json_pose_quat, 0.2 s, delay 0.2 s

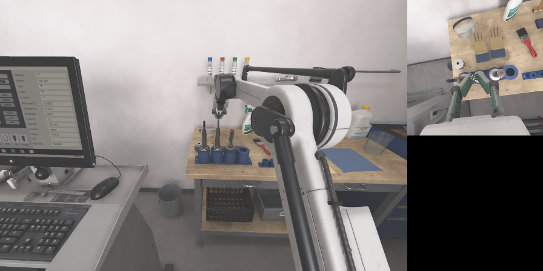R 965 150 326, 50 2 -86, -1 -100 -3, 12. Base. Camera 71 204 683, 88 3 -48, 4 -100 0
{"arm": {"position": [0.965, 0.150, 0.326], "rotation": [0.013, -0.965, 0.008, -0.261], "gripper": 0.012}, "base": [0.000, 0.000, 0.000]}

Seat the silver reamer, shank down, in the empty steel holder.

{"arm": {"position": [0.965, 0.150, 0.313], "rotation": [0.011, -0.965, 0.008, -0.260], "gripper": 0.000}}
